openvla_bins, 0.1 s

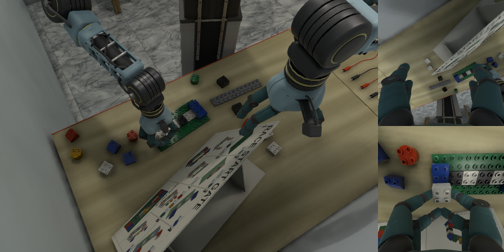R -80 36 820, 8 57 82, 81 -52 29, 25, tips 18 -19 130, 19 22 131, -19 5 125, -19 -5 125. L 168 -10 532, 0 48 88, -100 4 -2, 112, tips 19 66 131, 19 -66 131, -19 -66 131, -19 66 131. Base. Camera 792, 0 -48 -88

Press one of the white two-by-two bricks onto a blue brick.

127 129 129 131 129 129 23 128 128 128 128 128 128 128 128 128 128 128 128 128 128 128 128 128 128 255 128 128 128 128 128 128 128 128 128 128 128 128 128 128 128
